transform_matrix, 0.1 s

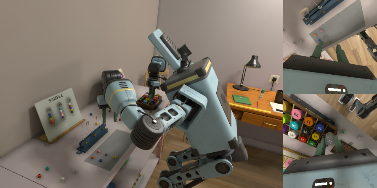R 363 -149 105, 0 0 -100, -70 71 0, 28. L 381 420 180, 0 0 -100, -70 -71 0, 42. Base. Camera -43 1178 677, 32 -87 -38, -92 -37 8
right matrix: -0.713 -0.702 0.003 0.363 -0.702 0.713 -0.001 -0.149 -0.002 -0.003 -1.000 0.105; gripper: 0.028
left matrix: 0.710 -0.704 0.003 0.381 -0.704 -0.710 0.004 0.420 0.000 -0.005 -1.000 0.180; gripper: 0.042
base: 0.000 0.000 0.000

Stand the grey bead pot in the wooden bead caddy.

right matrix: -0.712 -0.702 0.005 0.363 -0.702 0.712 -0.001 -0.148 -0.003 -0.004 -1.000 0.092; gripper: 0.022
left matrix: 0.710 -0.704 0.003 0.381 -0.704 -0.710 0.003 0.420 0.000 -0.004 -1.000 0.180
